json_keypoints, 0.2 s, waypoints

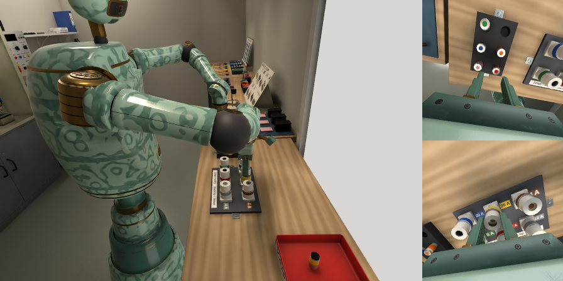R 455 -94 77, 0 0 -100, -37 -93 0, 34. L 418 160 105, 0 0 -100, -21 -98 0, 38. Base. Camera 234 -763 563, 13 88 -46, 98 -18 -6
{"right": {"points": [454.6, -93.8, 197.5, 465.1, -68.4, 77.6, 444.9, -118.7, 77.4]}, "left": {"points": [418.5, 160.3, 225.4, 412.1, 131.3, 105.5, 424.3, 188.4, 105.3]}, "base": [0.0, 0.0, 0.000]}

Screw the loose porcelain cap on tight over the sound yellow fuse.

{"right": {"points": [453.8, -93.8, 196.2, 470.9, -79.4, 76.3, 437.4, -108.1, 76.2]}, "left": {"points": [418.2, 160.2, 225.7, 412.0, 131.1, 105.8, 424.2, 188.2, 105.5]}, "base": [0.2, -0.1, 0.000]}
